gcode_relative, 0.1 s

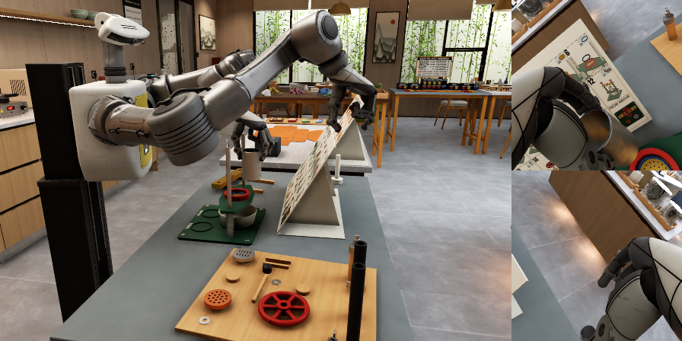R 657 -395 332, 0 1 -100, 98 18 0, 36, tips 13 15 126, 16 86 128, 7 47 80, -11 44 71. L 448 -175 217, 1 -1 -100, -96 29 -1, 48, tips 13 -18 134, 26 -82 135, 7 -83 135, -11 -47 60. Base. Camera 323 -1226 492, 12 95 -29, 99 -13 -1

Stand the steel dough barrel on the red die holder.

T1 G91 G1 X0.0 Y0.0 Z0.0 A0.0 B0.0 C0.0 S36.1
T2 G91 G1 X-12.4 Y-1.7 Z-7.6 A-0.2 B0.4 C-0.4 S33.8
